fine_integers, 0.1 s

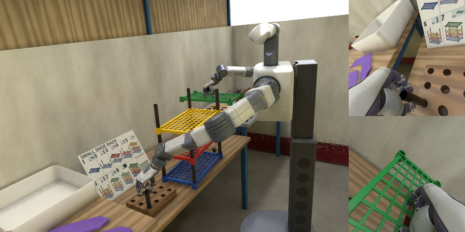R 481 -449 353, 0 0 -100, 96 -28 0, 32, tips 15 14 124, 15 77 125, 6 45 62, -10 43 56, -22 42 51. L 600 479 137, 0 -1 -100, -88 -48 0, 18, tips 15 -30 125, 24 -62 126, 6 -65 125, -9 -40 66, -21 -39 59. Base. Camera 50 1474 848, 33 -89 -30, -94 -32 -10
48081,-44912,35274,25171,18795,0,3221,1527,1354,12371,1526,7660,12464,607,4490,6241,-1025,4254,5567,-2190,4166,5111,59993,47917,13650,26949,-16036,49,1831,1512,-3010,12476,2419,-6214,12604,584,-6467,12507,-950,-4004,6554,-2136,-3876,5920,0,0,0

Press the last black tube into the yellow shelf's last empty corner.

48063,-44901,35342,25174,18797,-8,1716,1587,3046,12179,1658,6137,12262,609,4498,6243,-1060,4206,5602,-2138,4123,5206,59986,47936,13663,26953,-16034,48,1576,1519,-2979,12367,2410,-6057,12492,584,-6071,12507,-954,-4009,6496,-2090,-3886,5874,2,4,1
